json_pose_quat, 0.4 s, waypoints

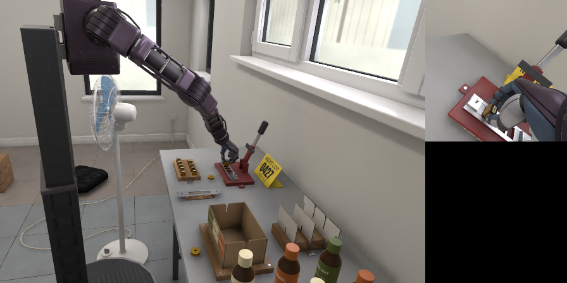R 552 -106 56, -6 12 -99, 97 -24 -9, 16, tips 12 24 104, 20 52 105, 5 53 105, -9 36 47, -18 35 43. Base. Camera -94 -1102 612, 46 81 -37, 88 -47 6
{"arm": {"position": [0.552, -0.106, 0.056], "rotation": [0.068, -0.786, -0.615, -0.012], "gripper": 0.016, "thumb": [0.012, 0.024, 0.104], "index": [0.020, 0.052, 0.105], "middle": [0.005, 0.053, 0.105], "ring": [-0.009, 0.036, 0.047], "little": [-0.018, 0.035, 0.043]}, "base": [0.000, 0.000, 0.000]}

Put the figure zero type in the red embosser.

{"arm": {"position": [0.554, -0.109, 0.050], "rotation": [0.057, -0.786, -0.615, -0.013], "gripper": 0.001, "thumb": [0.014, 0.036, 0.100], "index": [0.019, 0.048, 0.103], "middle": [0.005, 0.047, 0.103], "little": [-0.018, 0.034, 0.043]}, "base": [0.000, 0.000, 0.001]}
